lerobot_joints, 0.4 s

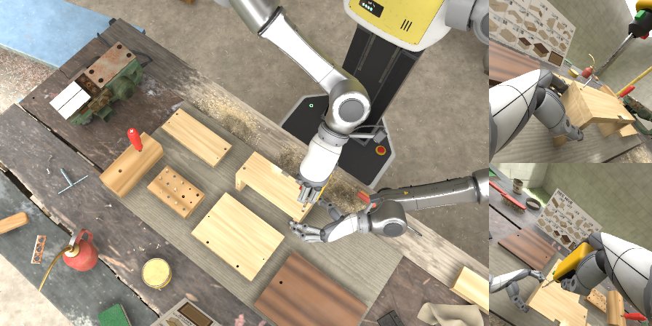R joints 106 28 -99 109 59 -69 110, 616 113 1117, 2 1 -100, 100 9 2, 35, tips 14 24 134, 26 75 136, 8 76 135, -12 46 61. L joints 23 48 -59 95 17 7 107, 599 116 891, -2 -94 -33, -100 2 0, 85, tips 10 0 134, 25 -103 137, 7 -100 136, -10 -100 132. Torso joints 811. Base. Camera 999 182 2055, -33 -23 -92, -61 79 2
{"right_j1.pos": 105.8, "right_j2.pos": 27.7, "right_j3.pos": -99.0, "right_j4.pos": 109.4, "right_j5.pos": 59.1, "right_j6.pos": -69.4, "right_j7.pos": 109.7, "right_grip.pos": 34, "right_thumb_x.pos": 14.2, "right_thumb_y.pos": 24.1, "right_thumb_z.pos": 133.9, "right_index_x.pos": 25.8, "right_index_y.pos": 75.4, "right_index_z.pos": 135.6, "right_middle_x.pos": 8.1, "right_middle_y.pos": 75.9, "right_middle_z.pos": 135.2, "right_ring_x.pos": -11.6, "right_ring_y.pos": 46.3, "right_ring_z.pos": 60.6, "left_j1.pos": 22.7, "left_j2.pos": 48.3, "left_j3.pos": -59.1, "left_j4.pos": 95.0, "left_j5.pos": 17.1, "left_j6.pos": 7.1, "left_j7.pos": 106.6, "left_grip.pos": 82, "left_thumb_x.pos": 10.3, "left_thumb_y.pos": 0.2, "left_thumb_z.pos": 134.1, "left_index_x.pos": 25.5, "left_index_y.pos": -103.0, "left_index_z.pos": 137.4, "left_middle_x.pos": 7.2, "left_middle_y.pos": -99.8, "left_middle_z.pos": 136.1, "left_ring_x.pos": -10.4, "left_ring_y.pos": -99.9, "left_ring_z.pos": 131.5, "t1.pos": 810.6, "forward.pos": 0.0, "left.pos": 0.0, "turn_left.pos": 0.0}

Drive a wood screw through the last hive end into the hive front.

{"right_j1.pos": 105.1, "right_j2.pos": 27.5, "right_j3.pos": -99.3, "right_j4.pos": 109.4, "right_j5.pos": 58.3, "right_j6.pos": -69.4, "right_j7.pos": 110.1, "right_grip.pos": 20, "right_thumb_x.pos": 22.2, "right_thumb_y.pos": 68.1, "right_thumb_z.pos": 115.9, "right_index_x.pos": 22.6, "right_index_y.pos": 50.7, "right_index_z.pos": 127.6, "right_middle_x.pos": 6.2, "right_middle_y.pos": 53.1, "right_middle_z.pos": 126.0, "right_ring_x.pos": -11.1, "right_ring_y.pos": 46.2, "right_ring_z.pos": 60.5, "left_j1.pos": 22.6, "left_j2.pos": 48.2, "left_j3.pos": -59.1, "left_j4.pos": 95.0, "left_j5.pos": 17.0, "left_j6.pos": 7.1, "left_j7.pos": 106.4, "left_grip.pos": 68, "left_thumb_x.pos": 2.3, "left_thumb_y.pos": -47.8, "left_thumb_z.pos": 128.1, "left_index_x.pos": 25.0, "left_index_y.pos": -87.2, "left_index_z.pos": 139.4, "left_middle_x.pos": 6.5, "left_middle_y.pos": -81.9, "left_middle_z.pos": 134.7, "left_ring_x.pos": -10.3, "left_ring_y.pos": -91.0, "left_ring_z.pos": 131.5, "t1.pos": 810.7, "forward.pos": 0.0, "left.pos": 0.0, "turn_left.pos": 0.0}
